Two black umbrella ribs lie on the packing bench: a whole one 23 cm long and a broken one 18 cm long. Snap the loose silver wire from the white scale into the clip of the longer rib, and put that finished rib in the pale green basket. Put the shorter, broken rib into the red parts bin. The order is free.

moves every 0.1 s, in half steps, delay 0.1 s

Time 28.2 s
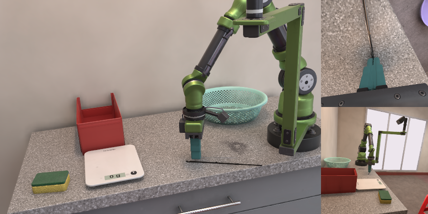C520 R521632487500600499480499402001e568514502

R504504502500502500500
hold
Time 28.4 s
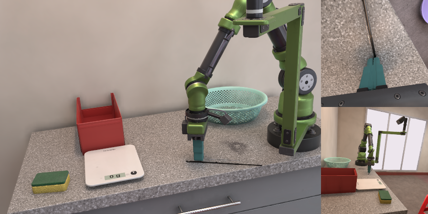C520 R523633488500600500477499403001e568514502

hold
R498502496
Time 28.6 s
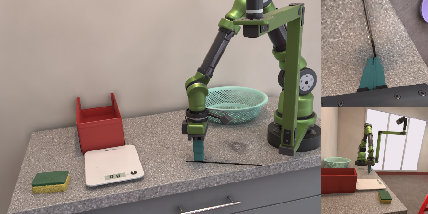C520 R523633488500600499477499403001e568514502

R499504492
R500506494
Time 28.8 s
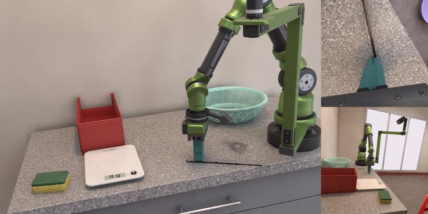C520 R523634488500600500477499403001e568514502

R500504498
R500502500
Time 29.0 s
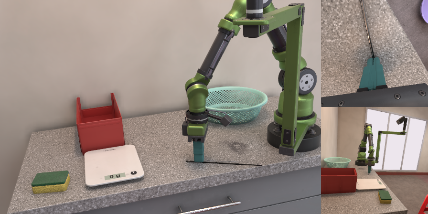C520 R523634487500600500477500403001e568515501

hold
hold
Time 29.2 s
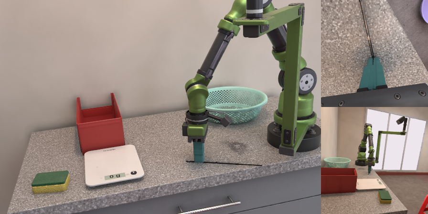C520 R523634487500600500477499403001e567515501

hold
R500500500500498500500
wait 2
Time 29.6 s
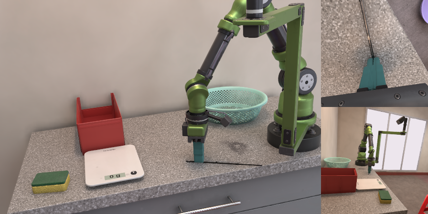C520 R523635487500600499477499403001e567515501

R500500500500500500508
hold
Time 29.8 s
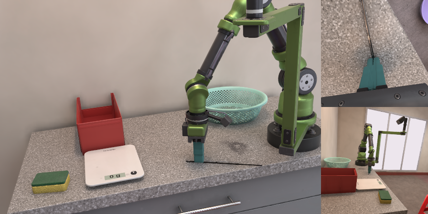C520 R523635487500600500478499403001e567515501

hold
hold
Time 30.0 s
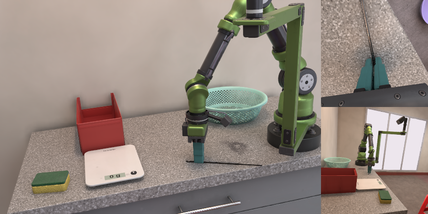C520 R523635487500600499478499403007e567515501

R510496497500500500493
R529488492
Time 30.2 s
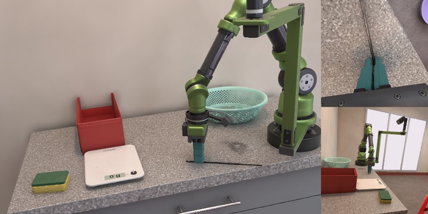C520 R523634487500600500478499403007e567515501

R543488487500502500500
R549494484e528486504
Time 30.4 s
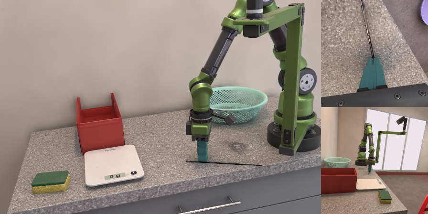C520 R527633486500600499477499403000e570514501

R545502488e518490505
R533508491e508496501
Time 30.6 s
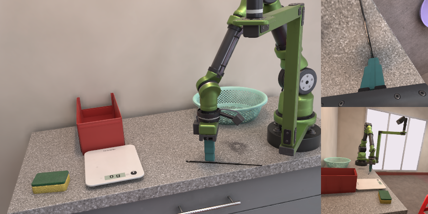C520 R532633484500600500477499403000e573512502

R518512495
R506512496
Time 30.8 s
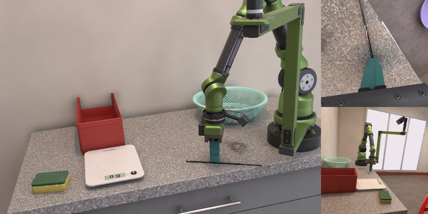C520 R535634483500600500477499403000e574511502

R502512500
R502512500
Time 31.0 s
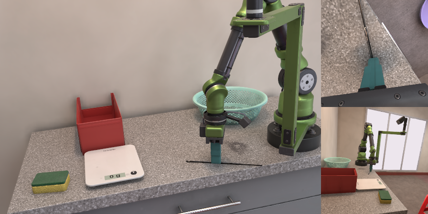C520 R535634483500600500477499403000e574512502

R502514500
hold
R502510500
R502500500
R502494502500500498512
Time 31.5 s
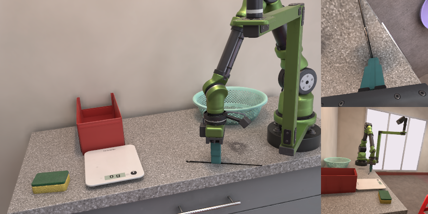C520 R535635483500600500477499403000e574512501

R500492504
R500494504
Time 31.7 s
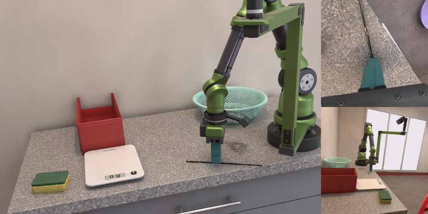C520 R536634483500600500477500403000e574511502

hold
hold
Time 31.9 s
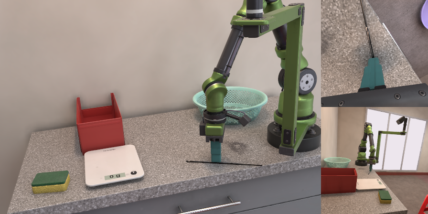C520 R536633484500600500477500403002e575511502

hold
hold
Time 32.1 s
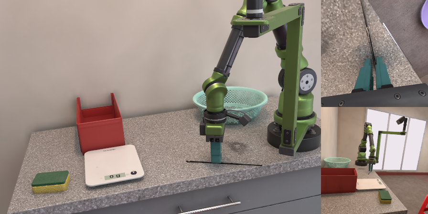C520 R536633484500600500477500403012e575511502

hold
R500506500
R500510500
R500510500
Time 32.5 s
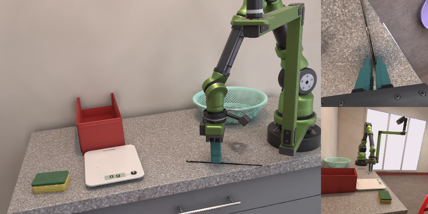C520 R536634484500600500477500403012e574511502

R500508500
hold
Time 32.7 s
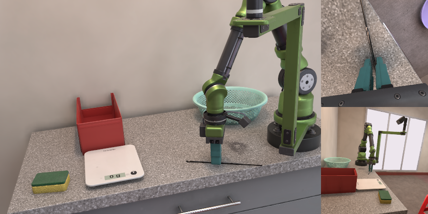C520 R536635484500600500477500403012e573512502

R500502500
R500500500500500502497
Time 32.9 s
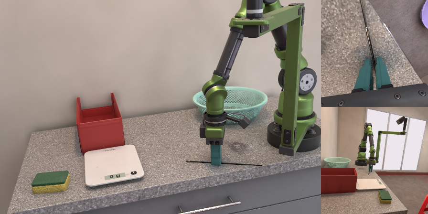C520 R536635484500600500477500403012e573512501

hold
hold
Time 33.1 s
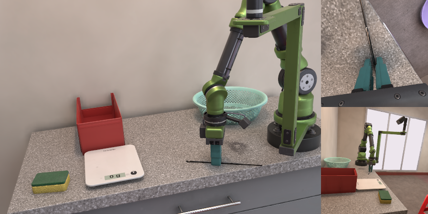C520 R536636484500600500477500403012e573512501

hold
R500500500500500500497
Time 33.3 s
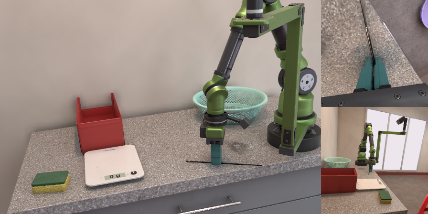C520 R536635484500600500477500403008e573512501

hold
hold
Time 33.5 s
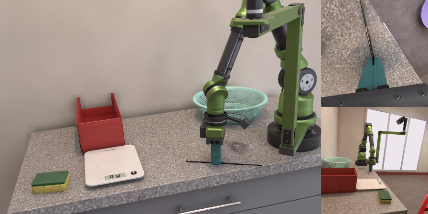C520 R536635484500600500477500403004e573512501

hold
R495474512
R490448525
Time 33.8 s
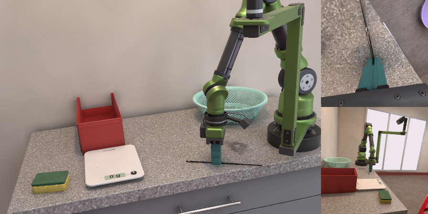C520 R536635484500600500477500403003e573512501

R490434547
R497434568
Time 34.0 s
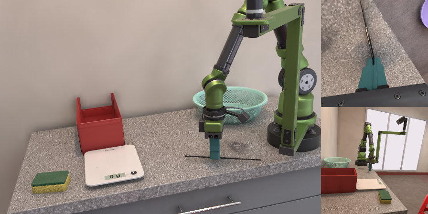C520 R535630486499600499477499403003e577510504

R501440582
R505450589
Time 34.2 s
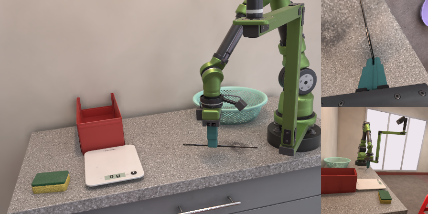C520 R534623493499600499477499403003e584507509

R510460595502500498500
R512468597
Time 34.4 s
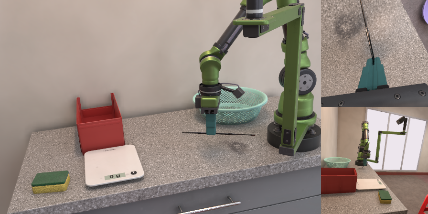C520 R535617503499600499477499403003e590505512

R514474597
R516476600
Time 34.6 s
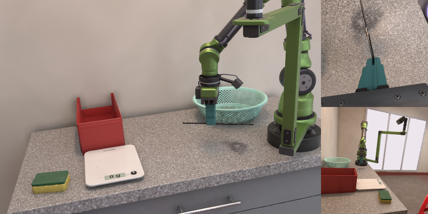C520 R536613513500600500477500403003e595505514

R520480600
R522484600
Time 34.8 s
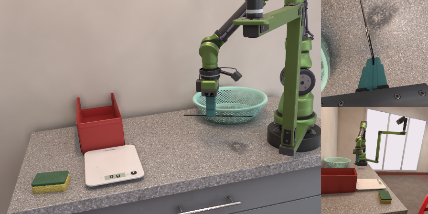C520 R538611524500600500476500403003e598504515

R522488600
R524490600
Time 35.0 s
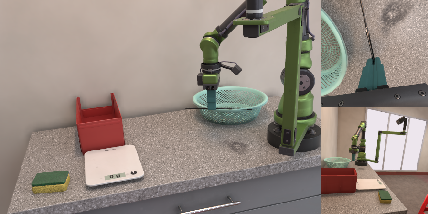C520 R540609535500600500477500403003e599504516

R526492600
R530496599
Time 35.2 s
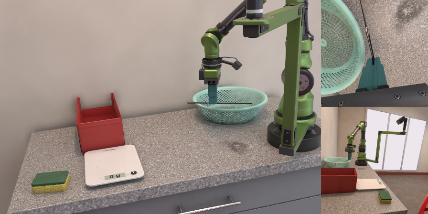C520 R543608546500600500476500403003e598504517

R534500597
R536502597
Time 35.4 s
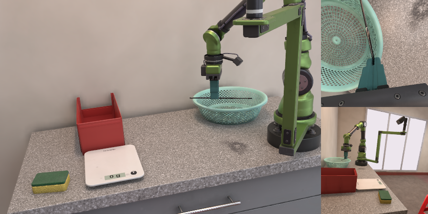C520 R546607557500600500477500403003e597505519

R541506590
R544510580
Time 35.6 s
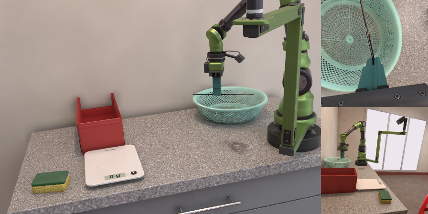C520 R550607567500600500477500403003e594505521

R539512561
R533512543
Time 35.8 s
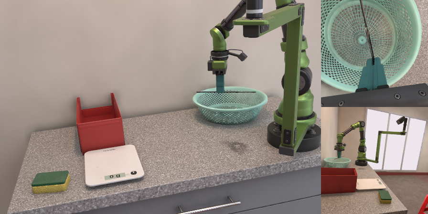C520 R555608576500600500477500403003e591506524

R520508522
hold
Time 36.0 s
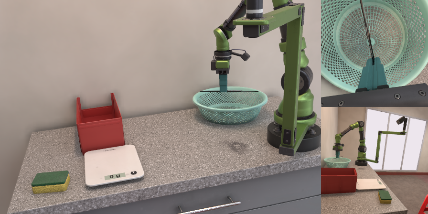C520 R558610581500600500477500403003e590506526

hold
hold
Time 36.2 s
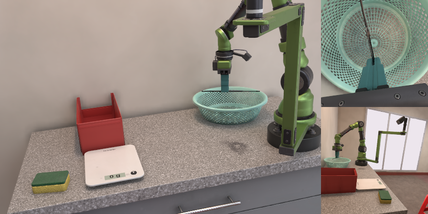C520 R559610582500600500477500403003e589507527

hold
R500524500
R500548500
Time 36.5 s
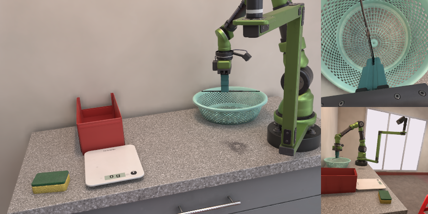C520 R559610582500600500477500403003e589507527

R500558500
R500554500
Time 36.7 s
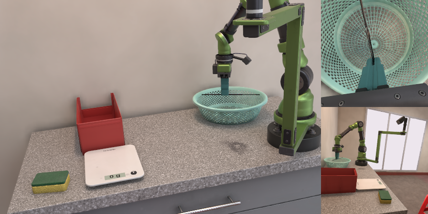C520 R559615582500600500477500403003e586508529

R500548500
R500542500
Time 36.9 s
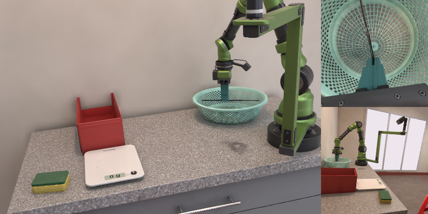C520 R559621582500600500477500403003e583509532

R500532500e477512512
R500522500500500500511
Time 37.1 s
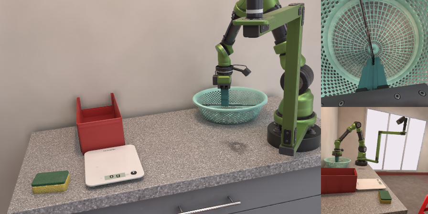C520 R559626582500600500477500403003e580511534

R500510500
hold
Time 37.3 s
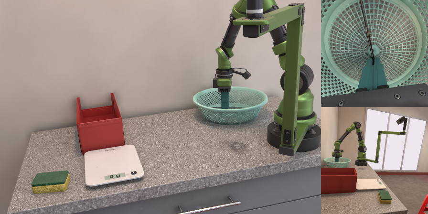C520 R559628582500600500477500403003e578512535

hold
hold
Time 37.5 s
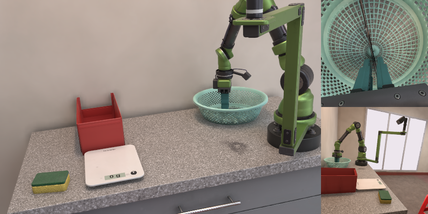C520 R559629582500600500477500403014e578512535

hold
R500474500500500500540
R500444500500500500540
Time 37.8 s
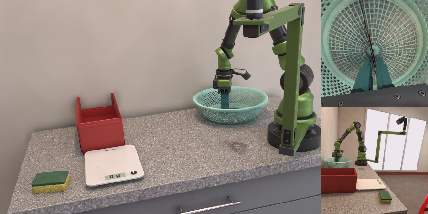C520 R559629582500600500477500403014e578512535

R498420500500500500540
R498408498500500500527
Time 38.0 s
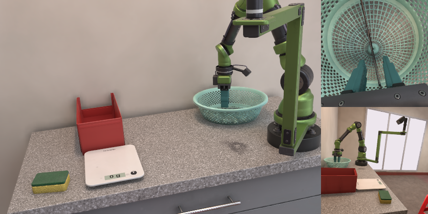C520 R559623582500600500477500403043e581510532

R498404496
R496404494
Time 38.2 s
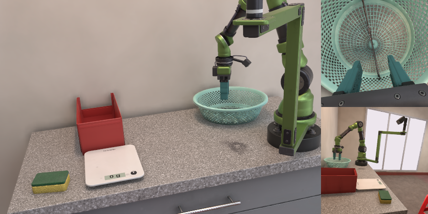C520 R559613581500600500477500403054e587507527

R491408487
R487416483
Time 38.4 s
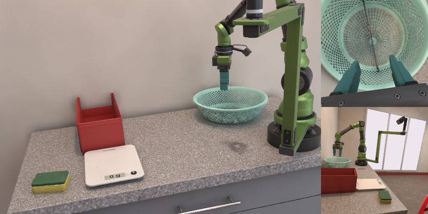C520 R559603581500600500477500403068e594505524

R487432481
R489450481
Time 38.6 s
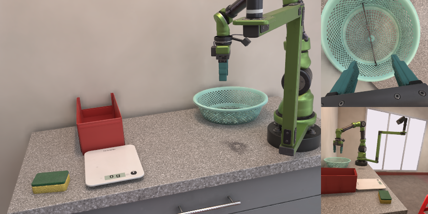C520 R557593579500600500477500403070e599504521

R493474489
R496492496
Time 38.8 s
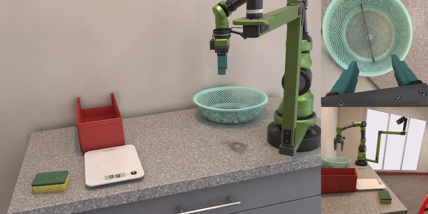C520 R556587577500600500477500403070e602504519

hold
hold
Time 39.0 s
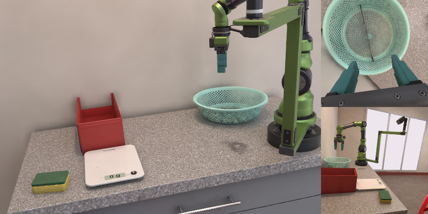C520 R556586576500600500477500403070e602504519

hold
hold
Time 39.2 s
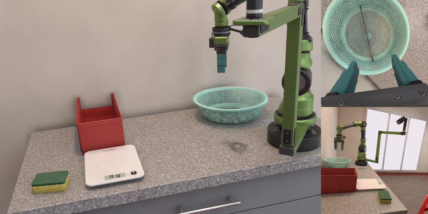C520 R556586576500600500477500403070e602504519

hold
hold
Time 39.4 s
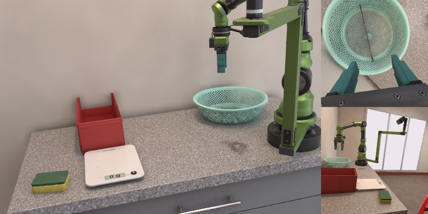C520 R556586576500600500477500403070e602504519

hold
hold
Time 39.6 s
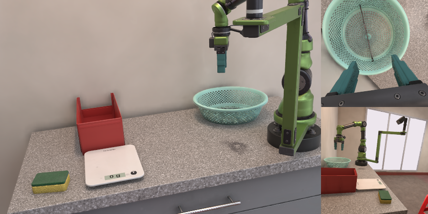C520 R556586576500600500477500403070e602504519

hold
hold
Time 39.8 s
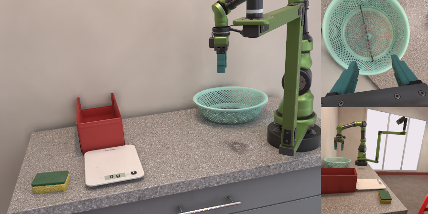C520 R556586576500600500477500403070e602504519

done
